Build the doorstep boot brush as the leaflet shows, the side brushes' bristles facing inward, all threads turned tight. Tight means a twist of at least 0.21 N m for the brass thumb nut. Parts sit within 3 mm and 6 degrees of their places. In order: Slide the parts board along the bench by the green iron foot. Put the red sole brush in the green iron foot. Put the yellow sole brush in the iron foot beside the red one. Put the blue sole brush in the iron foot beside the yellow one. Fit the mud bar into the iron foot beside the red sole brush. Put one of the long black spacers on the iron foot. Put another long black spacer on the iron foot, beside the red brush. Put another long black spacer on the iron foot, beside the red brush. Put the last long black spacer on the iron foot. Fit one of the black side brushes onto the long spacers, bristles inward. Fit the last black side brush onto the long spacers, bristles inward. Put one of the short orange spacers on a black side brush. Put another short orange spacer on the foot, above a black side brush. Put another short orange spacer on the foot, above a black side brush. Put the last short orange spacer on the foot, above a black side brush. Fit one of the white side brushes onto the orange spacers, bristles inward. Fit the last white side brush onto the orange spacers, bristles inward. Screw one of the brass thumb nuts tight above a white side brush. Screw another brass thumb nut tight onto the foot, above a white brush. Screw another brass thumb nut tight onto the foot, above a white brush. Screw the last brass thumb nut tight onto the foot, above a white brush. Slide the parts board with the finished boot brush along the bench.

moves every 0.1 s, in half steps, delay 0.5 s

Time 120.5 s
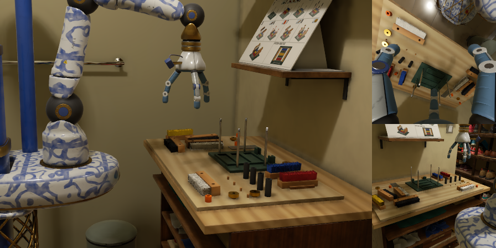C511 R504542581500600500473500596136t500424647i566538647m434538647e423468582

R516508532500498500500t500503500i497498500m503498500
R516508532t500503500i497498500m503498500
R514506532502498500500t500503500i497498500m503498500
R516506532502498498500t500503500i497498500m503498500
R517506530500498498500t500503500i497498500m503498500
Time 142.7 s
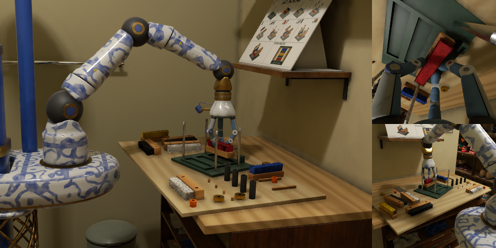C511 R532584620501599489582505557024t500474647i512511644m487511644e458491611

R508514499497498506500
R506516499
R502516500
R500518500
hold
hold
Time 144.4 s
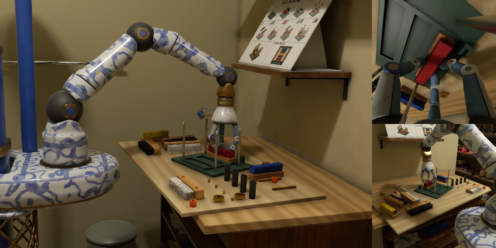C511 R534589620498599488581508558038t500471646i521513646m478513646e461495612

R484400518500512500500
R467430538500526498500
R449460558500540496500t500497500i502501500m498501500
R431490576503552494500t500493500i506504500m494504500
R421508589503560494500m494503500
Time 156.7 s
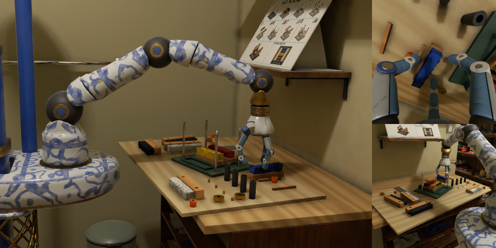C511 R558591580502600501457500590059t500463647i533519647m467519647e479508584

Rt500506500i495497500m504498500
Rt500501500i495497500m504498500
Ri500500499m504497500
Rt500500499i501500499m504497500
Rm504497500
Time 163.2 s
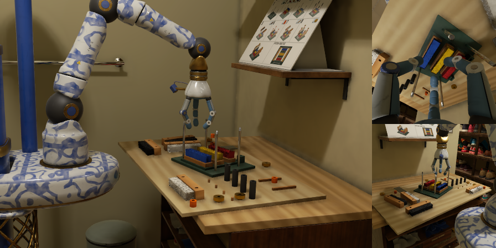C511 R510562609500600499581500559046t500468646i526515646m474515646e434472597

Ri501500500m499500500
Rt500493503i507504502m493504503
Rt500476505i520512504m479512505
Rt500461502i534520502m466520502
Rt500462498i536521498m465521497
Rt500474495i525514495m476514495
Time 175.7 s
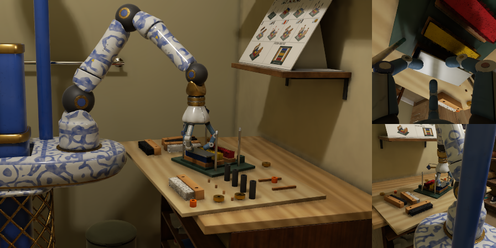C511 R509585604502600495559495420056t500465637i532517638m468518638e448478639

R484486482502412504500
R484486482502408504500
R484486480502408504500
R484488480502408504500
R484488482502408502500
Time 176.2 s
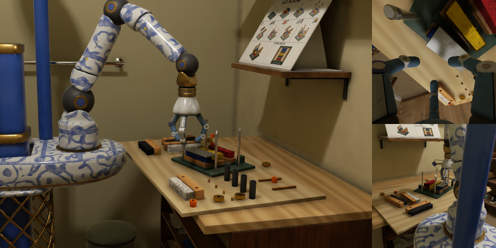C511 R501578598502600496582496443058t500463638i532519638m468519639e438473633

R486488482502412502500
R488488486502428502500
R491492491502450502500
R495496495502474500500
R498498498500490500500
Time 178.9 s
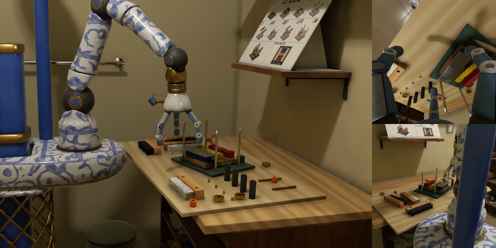C511 R496574591509599506580490559121t500432647i559534647m441534647e430470623

R504508500510502483500t500508500i490494500m510494500
R506508501512500483500t500509500i490494500m510494500
R504508500512500483500t500508500i490494500m511494500
R504508500512500485500t500509500i489494500m511494500
R504508502512500485500t500511500i489494500m511494500
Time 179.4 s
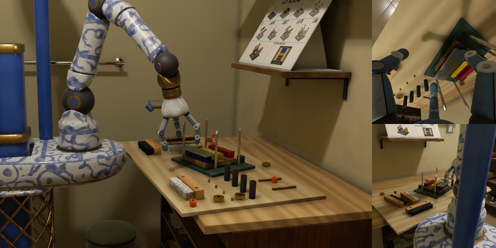C511 R497576591523596516578472556092t500441647i545526647m456525647e429470621

R504508500512500483500t500512500i495497500m505497500
R504508500510500483500t500513500i495497500m504497500
R504508500510500483500t500513500i496498500
R504508500512500485500t500503499i494496498m506497498
R504508500512500485500t500507497i488493495m511494495
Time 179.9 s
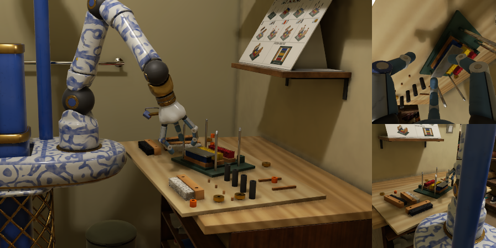C511 R499578592536590526573456552059t500455647i530517647m472516647e430470618

R504508502512500483500t500504499i497498499m502499499
R504508502512500483500t500509498i494497498m505497498e524512485
R504508500512500483500t500511497i490495496m509495496e526514483
R506510501512500485500t500498501i506503502m494503502e523514479
R506510501512500485500
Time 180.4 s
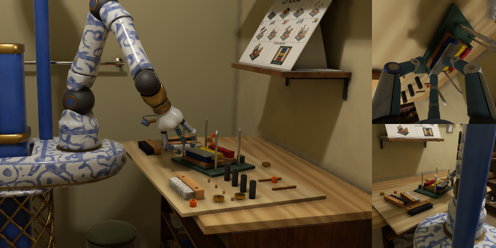C511 R500580592548581534566441547036t500471647i521512646m479512646e433472613

R504508500512500483500t500493503
R504508500510500483500
R504508500510500483500
R506510503512500485500
R506510503512500485500
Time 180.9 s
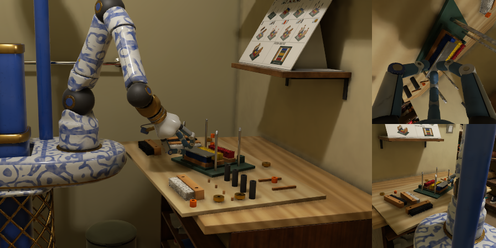C511 R502582593559569542556428540023t500479645i516509644m484509644e438475608

R504508500510500487500
R502504500507500491500
R500502500
hold
hold
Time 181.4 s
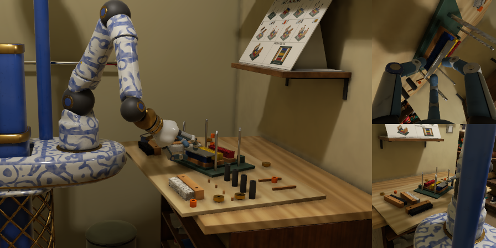C511 R504584593567556549545417533036t500474647i523513646m477513646e444480601

hold
R511500507t500502500i498499500m502499500
R520502515t500504499i495498499m504498499
R524502517t500502500i498499500m501500500
R520502515t500503499i497498499m503498499
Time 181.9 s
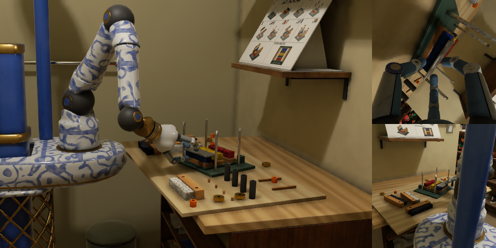C511 R504585593570550551540413529036t500474647i523513646m477513646e446482598

R513500510t500507498i492496497m508495497
R505500505t500504501i497498501m503498501
Rt500503501i498499501m501499501
R500500500500498500500t500497501i499499502m501500502
Ri497498501m503499501
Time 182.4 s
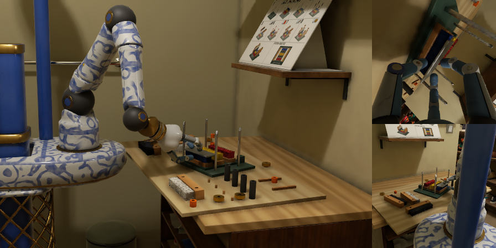C511 R508586597570550551540413529030t500477646i520511646m480512646e447483599

Ri496498500m504498500
Ri495497500m505497500
Ri495497500m505497500
Ri495497500m504497500
Ri495497500m505497500
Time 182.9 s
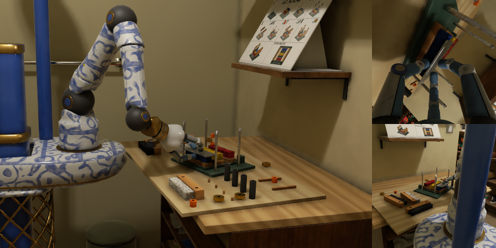C511 R509586597570550552540413529021t500480647i515509647m484509647e448483600

Ri494496499m505497500
Rm505497499
Rt500504499i495496497m505497497
Rt500509497i489492493m511493493
Rt500513495i483489488m516490489
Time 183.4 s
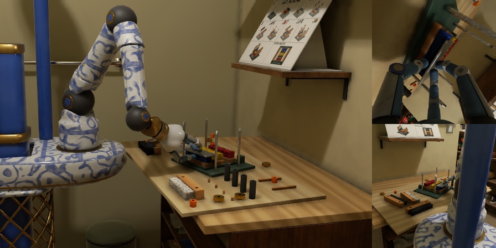C511 R509586597570550552540413529013t500479647i509506648m490506647e448483600

Rt500512494i482488487m516490488
Rm516490489
R500498500t500512495
R504488500
R506474503498500504500
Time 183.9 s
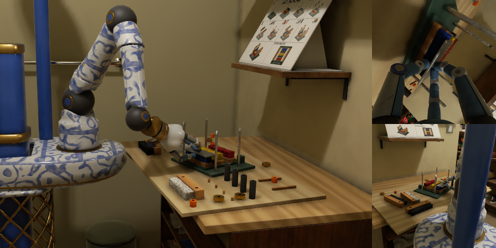C511 R509585597570549552540413529006t500482646i505505647m494504647e448483600

R505462505490500513500m516490489
R503456504483500522500
R503462506476500531500
R505472509474500535500
R509478511471500537500
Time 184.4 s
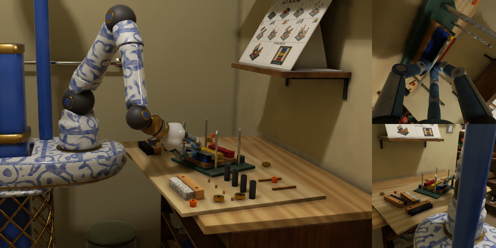C511 R510583597569550552541413530002t500485645i505503647m494503646e446481601

R509480509473502537500
R511480509477506538500
R514482514485516539500
R522490519499542538500
R528496521514568538500
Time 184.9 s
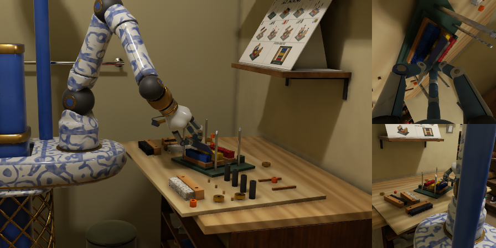C511 R510575599552576539561435545001t500485645i505502646m494502646e434472615

R529500524522584537500
R531500526522592535500
R533500526520596535500e542518535
R533500526518598534500
R533500526516598532500
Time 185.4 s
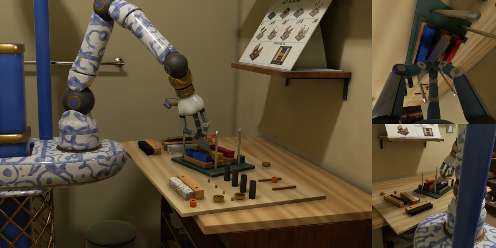C511 R515572603531592523589464527001t500485645i505502646m494502646e435472623

R533500526515598530500
R533500526513598530500
R533500526509600529500
R533500526507600529500
R533500526505600529500e547544546
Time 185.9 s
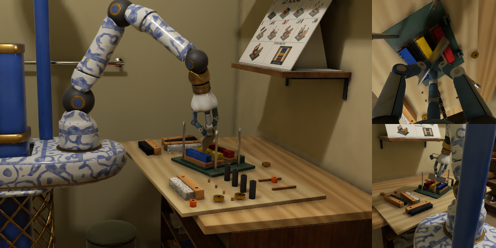C511 R523573610519597518583494445001t500485645i505502646m494502646e446476631

R533500524501600526500
R533500526499600526500
R533498526497600524500
R533500524495596522500
R526504521494580517500
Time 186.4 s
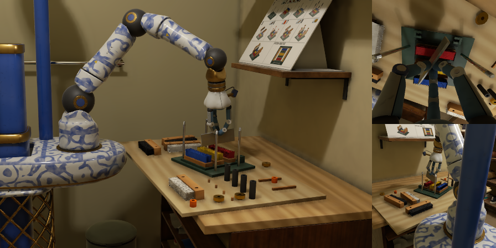C511 R530573616508599514517513402001t500485645i505502646m494502646e455483639

R518510514494560513500
R509520507497534508500
R504528502
R500520500500502500500
hold
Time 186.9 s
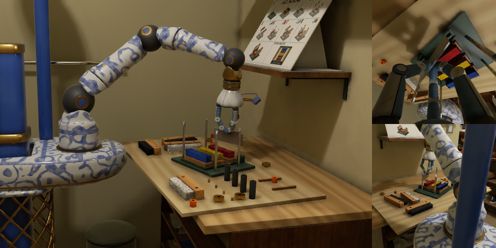C511 R539574623496600509430504429002t500485645i505502646m494502646e468498649

hold
hold
hold
R500498498504500500500
R499498494506498503500
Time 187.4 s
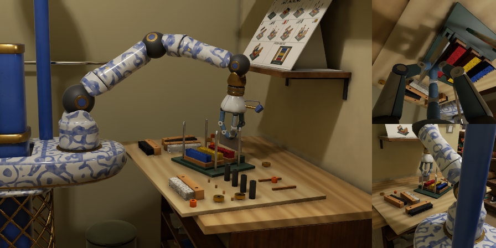C511 R540578624494599508419500441001t500485645i505502646m494502646e471502650

R499498492505498505500
R499498494505498505500
R500500498
R502502500
R498504498502500500500
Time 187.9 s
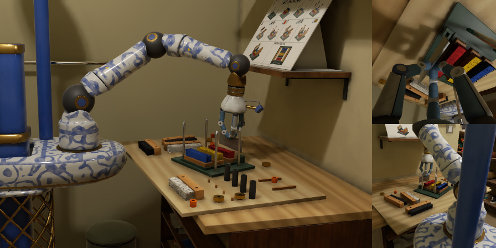C511 R540578624493599510420500440001t500485645i505502646m494502646e471502649

R495504495
R498504498
R503502504
R502504502
R497504496
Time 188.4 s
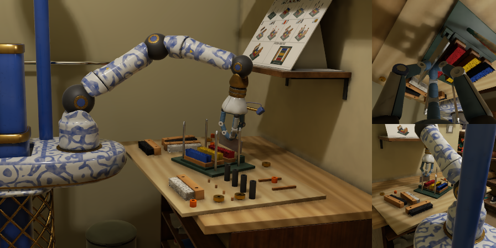C511 R540579623490599513420500440001t500485645i505502646m494502646e473503647

R498502496
R504502497498500500500
R506502497496500498500
R505502495
R502500498496500498500
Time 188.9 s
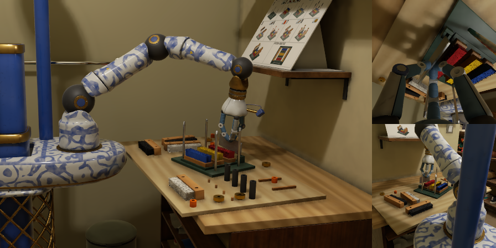C511 R540581623490599513420500440001t500485645i505502646m494502646e473504647

R502502502496500498500
R498502502496500498500
R494500497
R498498500498500498500
R503500504498500498500
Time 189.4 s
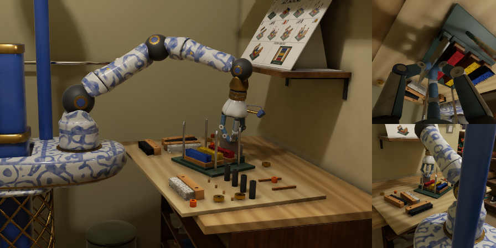C511 R541581622492599511420500440001t500485645i505502646m494502646e473504647

R500500502496500498500
R494502497
R496500500498500498500
R503500504498500498500e501504512
R500500502
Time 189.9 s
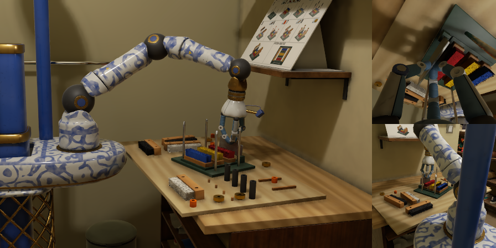C511 R541582622494599509420500440002t500485645i505502646m494502646e472503649

R494502497496500498500
R494504499496500498500
R497506506494500497500
hold
R500500502
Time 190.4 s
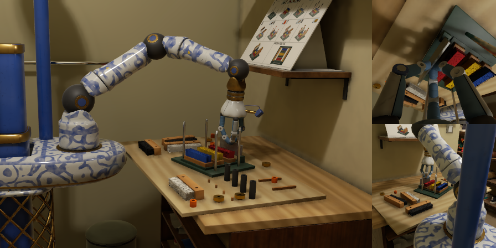C511 R541583623495600507420500440001t500485645i505502646m494501646e471503651

hold
hold
R500504500
R500512500
R500516500
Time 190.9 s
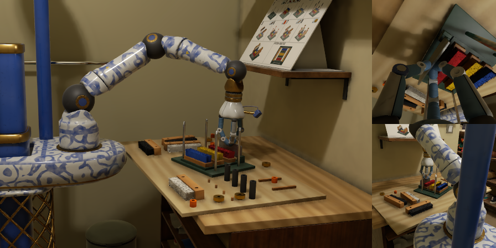C511 R540584623497600504420500440001t500485645i505502646m494502646e470503654

R500514500
hold
hold
hold
R500500500t500505498i491495495m509496495
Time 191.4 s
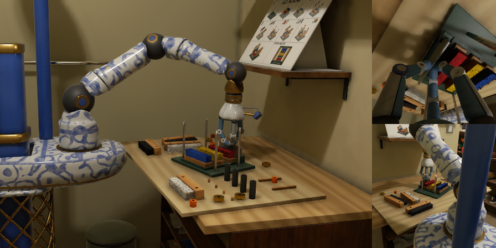C511 R540586623497600504420500440001t500485645i505502646m494502646e471503654

Rt500501500i499500500m501500500
Rt500499500i501500500m499500500
Rt500498499i501500499m499500499
Rt500498499i502501499m498501499
Rt500498500
Rt500494501i508505500m492505500
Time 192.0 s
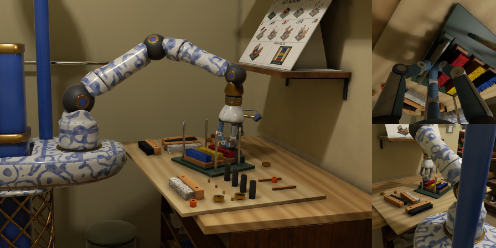C511 R540587623497600504420500440002t500485645i505502647m494502646e471504654

Rt500495501i509506500m492506500
Rt500498501m494505501
Rt500501501m497503501
R498488500t500503501
R498466500t500503500
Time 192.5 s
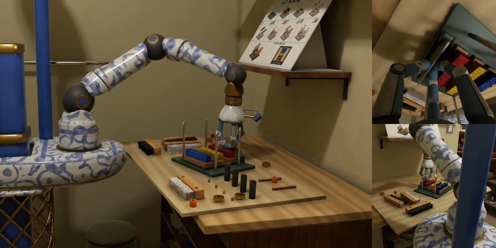C511 R540587623497600504420500440009t500482645i508504646m491503646e471504654

R500436498
R500408496500502500500
R498400484500510500500
R496410465498520500500
R495436439498536500500
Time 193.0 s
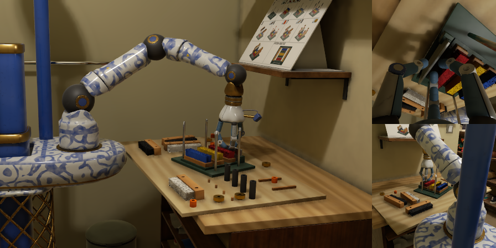C511 R540586623497600504420500440022t500480647i516509646m484509647e470503654

R492464416498552502500
R488482396498566502500t500494500i505503500m495503500
R488496382496574500500t500493500i506504500m494504500e527520457
R486504378496576500500
R488510382496574500500m497502500
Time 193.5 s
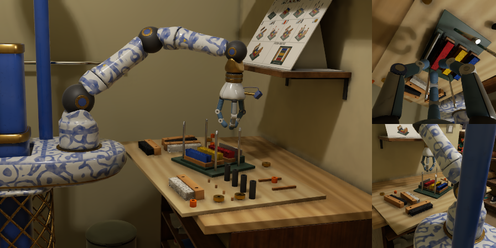C511 R540564618498600503415500448022t500481646i516509646m484509647e467496648

R489522394496566500500
R490542414496554500500
R493564441498538500500
R496586465498520500500
R498588484498508500500
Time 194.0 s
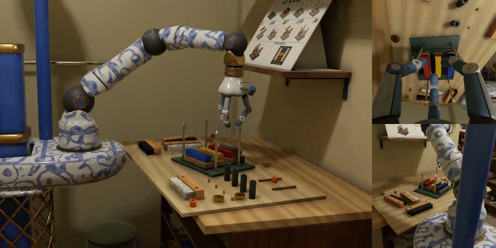C511 R537561590499600502400499507035t500474646i522513646m479513647e473501636

R498572496
R500544500
R500518502
hold
hold
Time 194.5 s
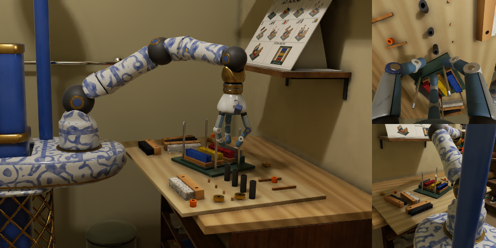C511 R535577572499600500410499543036t500474646i522513646m478513647e479509630

hold
hold
R496520498t500502500i498499500m502498500e505512505
R494536497m502499499
R496528498500502500500t500505499i494496498m506496498
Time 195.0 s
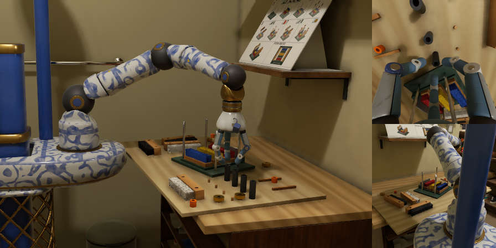C511 R535585572500600500410500543036t500474646i522513646m478513647e480511631

R498510500t500504500i497498500m504498500
Rt500504501i497498501
Rt500503501i498499501m502499501
Rt500505500i496498500m503498500
Rt500506500i495497500m504498500
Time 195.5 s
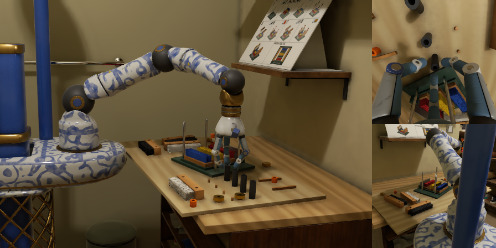C511 R534589572500600500410500543030t500477646i520512646m480511646e481513631

Rt500505500m504498500
Rt500505500i496497500m504498500
Rt500501500i499500500m504498500
Rt500504498i495497497m504498498
Rt500507496i490494494m508495495
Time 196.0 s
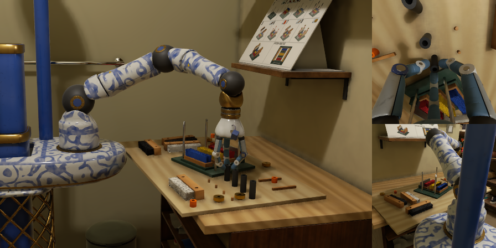C511 R534590572500600500410500544018t500484647i515509647m485509646e481513631

R500496500t500508496
R500480500
R500456500
R500426500
R498404500
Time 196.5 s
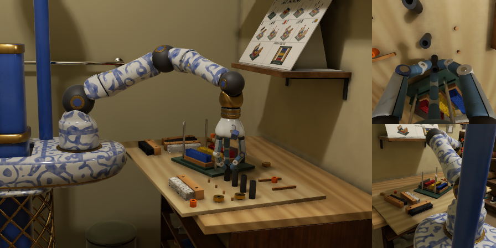C511 R534590572500600500410500544013t500487647i513507647m487508647e481513631

R495394507500496500500
R488394519500490500500i490494495m509495495
R477402538500484500500t500508496i489494494m511494494e469456524
R470414553502478500500t500509495i488493493m512493493
R467434555502476500500
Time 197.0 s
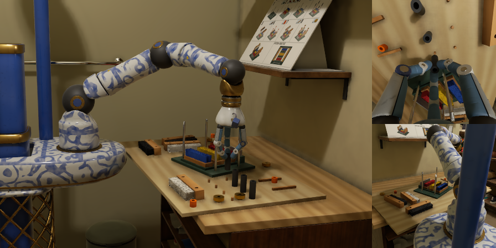C511 R534576572500600500410500544013t500487646i513507646m487507646e478507630

R470452547500478502500
R480480532500484502500
R492502519
R497508506t500506497i492495496m508496496
hold
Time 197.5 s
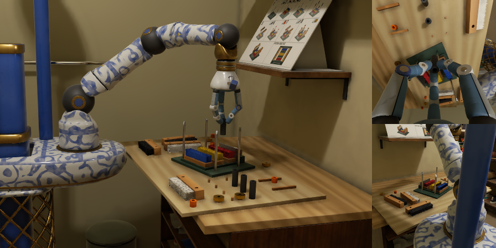C511 R529552582501600500405501530012t500487646i513507646m487507646e469495637

hold
R500500500i491496496
hold
hold
R500510498
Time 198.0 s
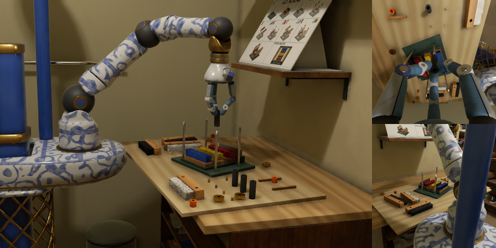C511 R526550586500600500403500523013t500487646i513507646m487507646e465492640

R502522498502498500500
R502524498
R500520500500500500500
R500518500
R500518500
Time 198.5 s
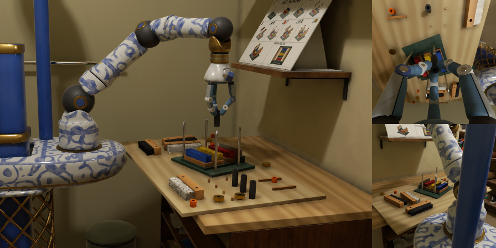C511 R526551586500600500403500523013t500487646i513507646m487507646e466493640

R500512500
hold
hold
hold
R500522500
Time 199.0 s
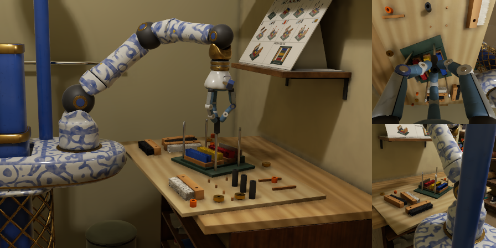C511 R526556586500600500403500523013t500487646i513507646m487507646e467494641

R500546500
R500570500
R500582500
R500588500i490495495
R500586500t500508497i489494495m510495495e523532511
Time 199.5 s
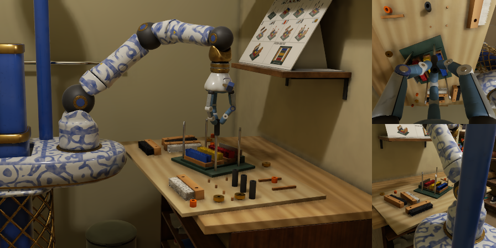C511 R526558586500600500403500523013t500487646i513507646m487507646e467494641

R500572500t500509496i488493493m511494494
R500554500m512494493
R498528500
Rt500506497i492495496m508496496
R500500502
